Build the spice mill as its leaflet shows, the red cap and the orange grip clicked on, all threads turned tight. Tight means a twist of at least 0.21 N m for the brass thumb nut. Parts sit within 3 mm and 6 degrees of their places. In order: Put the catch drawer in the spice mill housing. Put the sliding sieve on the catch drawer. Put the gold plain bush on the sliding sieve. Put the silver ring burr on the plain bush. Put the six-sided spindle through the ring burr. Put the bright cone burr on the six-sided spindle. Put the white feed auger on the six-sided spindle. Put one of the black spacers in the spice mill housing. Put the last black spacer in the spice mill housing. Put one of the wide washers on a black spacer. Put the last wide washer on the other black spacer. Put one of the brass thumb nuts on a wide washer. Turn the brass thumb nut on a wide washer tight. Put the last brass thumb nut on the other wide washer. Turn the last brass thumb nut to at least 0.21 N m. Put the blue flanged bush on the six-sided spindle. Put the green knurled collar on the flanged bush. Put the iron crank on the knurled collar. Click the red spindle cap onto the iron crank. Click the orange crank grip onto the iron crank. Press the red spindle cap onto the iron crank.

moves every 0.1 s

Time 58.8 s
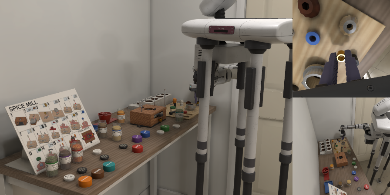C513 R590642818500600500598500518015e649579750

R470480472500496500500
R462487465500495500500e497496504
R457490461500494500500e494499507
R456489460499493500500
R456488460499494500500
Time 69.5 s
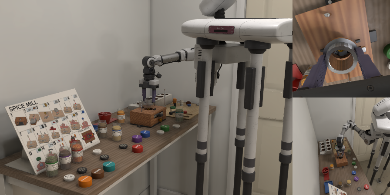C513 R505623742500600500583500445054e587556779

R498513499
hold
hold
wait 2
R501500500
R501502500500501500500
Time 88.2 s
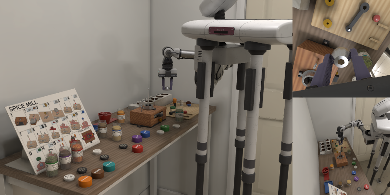C513 R533610769500600501600500508035e622562770

R462481462
R462479462500499500500
R463477462
R465475465500499501500
R468477468
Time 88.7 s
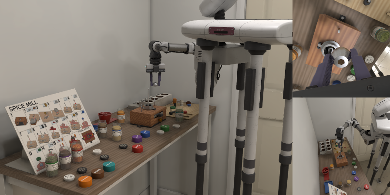C513 R514599750500600501600500510035e600551775

R474487474499499500500
R480499480499499500500
R488510489
R495515495
R500511499
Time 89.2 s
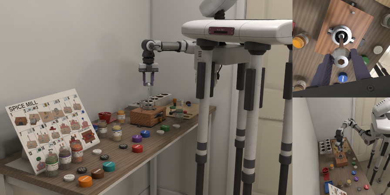C513 R505598742500600500599500511035e588548776

R500504500
hold
R500500500
hold
R500504500
R500506501
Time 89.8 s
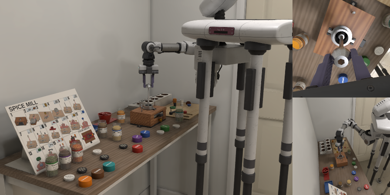C513 R505601742499600500599501511035e588549777

R500507501
R500505501
R500505500
R500506499
R500506499
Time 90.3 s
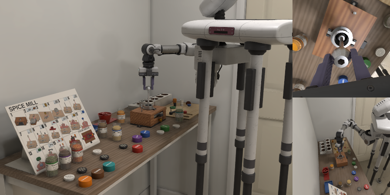C513 R505604742499600500599501511035e588551777

R500506500
R500506501
hold
R500502500
hold
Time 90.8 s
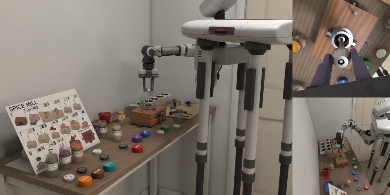C513 R505606742499600500599501511035e588552777

hold
R500499500
hold
hold
R500497500
hold
hold
R500499500
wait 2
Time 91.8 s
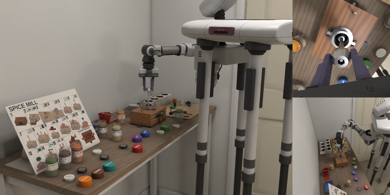C513 R505605742499600500599501511035e588551777

R500507500
R500514500500500499500
R500521500
R500525500
R500527500
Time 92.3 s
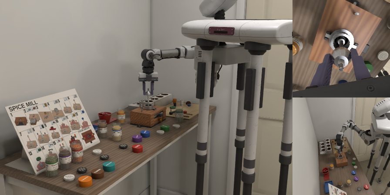C513 R505613742500600500599500511035e587554778

R500526500
R500520500
R500514500500500500510
R500507500500500500509
hold
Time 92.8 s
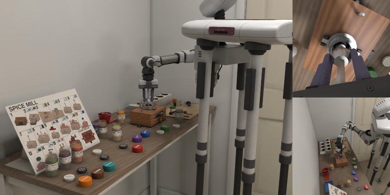C513 R505622742500600500599500511035e586559779

hold
hold
hold
R500499501
R497496503
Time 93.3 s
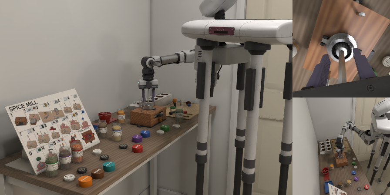C513 R505622742500600500599500511044e586559779

R493493507
R483495517
R476499529500500500492
R478503543
R487505552
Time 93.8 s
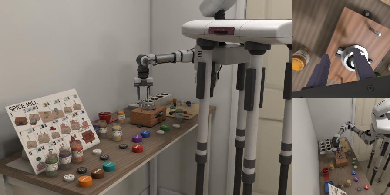C513 R497621753501600500599499511044e583559780

R502507556
R515508556501499500500
R525509553
R532509550501499500500
R536509547500499501500
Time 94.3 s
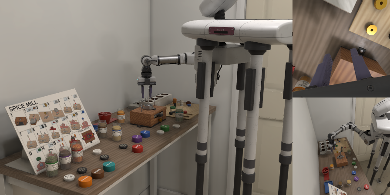C513 R505625780501600500599499512036e594563779

R539509545
R542510543500499500500
R543510540
R545510538
R546510536501499500500
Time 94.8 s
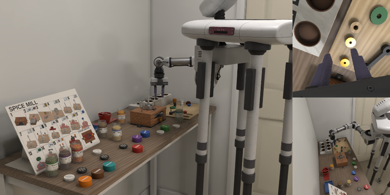C513 R526630801500600500599500514036e612567775

R547510536
R547510535
R548510535500499499500
R548510535
R546509533500499500500
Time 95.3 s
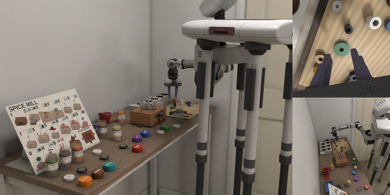C513 R550635819501600500599499516036e625570769

R542509531
R533507524
R522505516
R511502508
hold
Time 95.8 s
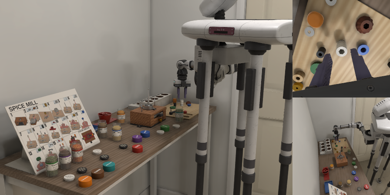C513 R565638829500600500599500516036e629572767

hold
hold
hold
R499505500
R499511501501499500500
R500517501
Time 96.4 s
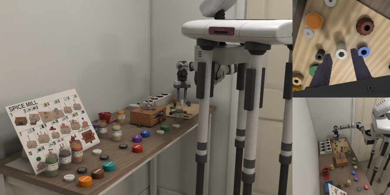C513 R565641830500600501599499517036e629573767

R500518500
R500516500
R500511500
R500506500
hold
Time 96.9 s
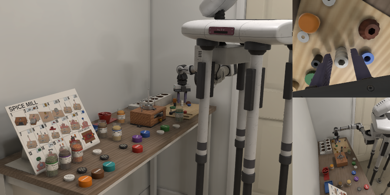C513 R565647830500600501599499517036e629576767

hold
R500500500500500500464
hold
hold
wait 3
R500498500
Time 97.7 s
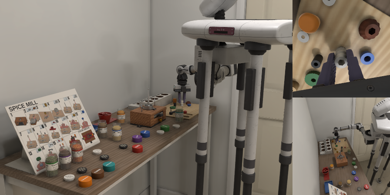C513 R565647830500600501599499517021e629577767

R500491500
R500482499
R496471494500499500500
R491465486500497501500
R482466474500494500500
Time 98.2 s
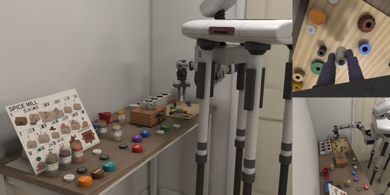C513 R564638828500600501598499518021e630571766

R475471463499491500500
R471474457499490500500
R471475456499490500500e497488500
R470476455500490500500e494490502
R469476455499489500500
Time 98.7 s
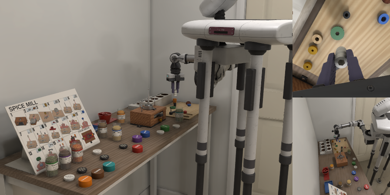C513 R549623807500600501594499534021e630564766

R469476455499489500500
R470476455499489500500
R470476455500489500500
R470476455500490500500
R470476455499490500500
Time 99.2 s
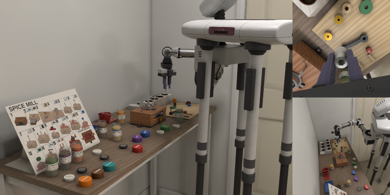C513 R534610784500600502586499551021e622556768

R470476456499490500500
R470476456499489500500
R470476455499489500500
R470476456500489500500
R470476456500490500500
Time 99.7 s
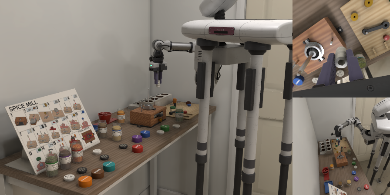C513 R518598762500600501575499566021e607548772

R471477457500490500500e462479502
R472479459499490501500
R477488466499492501500
R483500475499494500500
R490511486
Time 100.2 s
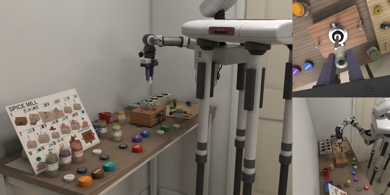C513 R506591744500600501564500577021e590541773

R496516494
R499512498
hold
hold
hold
R500501500
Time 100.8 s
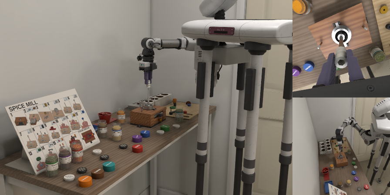C513 R505595742500600500564500577021e589543774

R500504500
R500506500
R500506500
R500506500
R500506500
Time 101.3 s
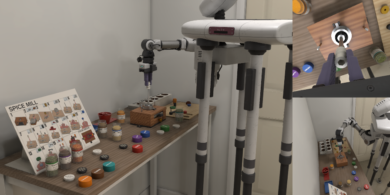C513 R505598742500600500564500577021e588544775

R500506500
R500506500
R500506500
R500505500
hold
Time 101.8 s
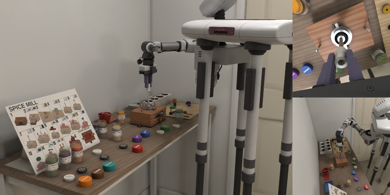C513 R505601742500600500564500577021e588545775

hold
hold
R500506500
R500512500
R500520500500500501500
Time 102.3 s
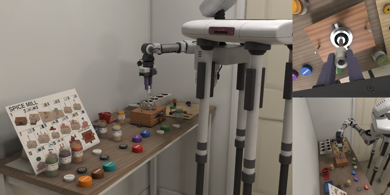C513 R505604742500600500564500577021e588546776

R499524500
R500526500
R500526500
R500525500e498507502
R499524500500501500500
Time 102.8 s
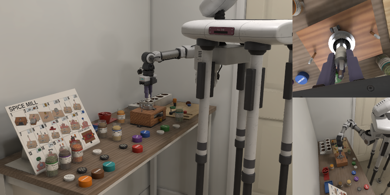C513 R504617742499600500564500577021e588552777

R499518500
R500513500500500500510
hold
R500503500
hold
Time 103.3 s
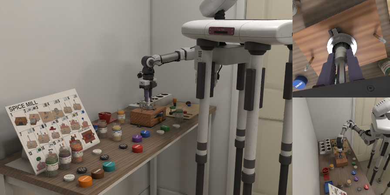C513 R504622742499600500564500577026e587554778

R500500500
hold
R500498500
R500492500
R500483500
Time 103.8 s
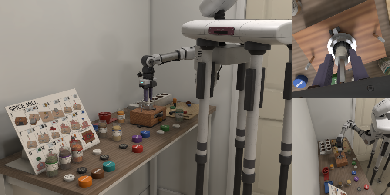C513 R504620742499600501564500577031e587553778

R500472500
R500463500
R500456501
R501454501
R503464505500501500500
